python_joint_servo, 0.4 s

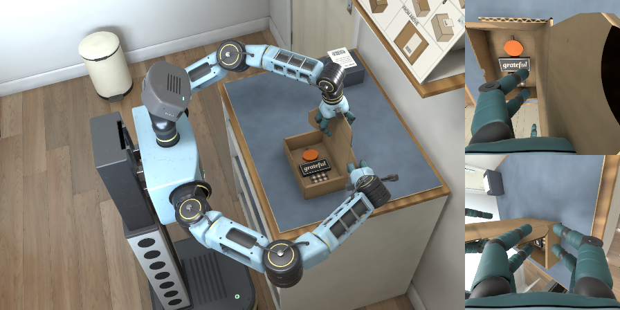R joints 100 56 -97 83 -48 64 -66, 569 -183 159, 18 70 -70, -1 -71 -71, 30, tips 18 -23 131, 19 23 131, -19 23 131, -19 -23 131. L joints 122 -2 -121 52 -51 82 45, 571 1 191, 13 0 -99, 99 -1 13, 40, tips 18 28 131, 19 -28 131, -19 -28 131, -19 28 131. Torso joints 622. Base. Camera 93 -966 1422, 9 61 -78, 96 -26 -10
right.servo_j([1.751, 0.978, -1.689, 1.453, -0.832, 1.110, -1.158])
right.gripper.move(0.030)
right.move_thumb(0.018, -0.023, 0.131)
right.move_index(0.019, 0.023, 0.131)
right.move_middle(-0.019, 0.023, 0.131)
right.move_ring(-0.019, -0.023, 0.131)
left.servo_j([2.127, -0.035, -2.110, 0.916, -0.895, 1.438, 0.779])
left.gripper.move(0.040)
left.move_thumb(0.018, 0.028, 0.131)
left.move_index(0.019, -0.028, 0.131)
left.move_middle(-0.019, -0.028, 0.131)
left.move_ring(-0.019, 0.028, 0.131)
torso.move(0.622)
base.move(0.000, 0.000, 0.000)

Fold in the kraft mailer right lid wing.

right.servo_j([1.752, 0.971, -1.688, 1.448, -0.833, 1.110, -1.155])
left.servo_j([2.120, -0.035, -2.113, 0.916, -0.896, 1.435, 0.776])
base.move(0.000, 0.000, 0.001)
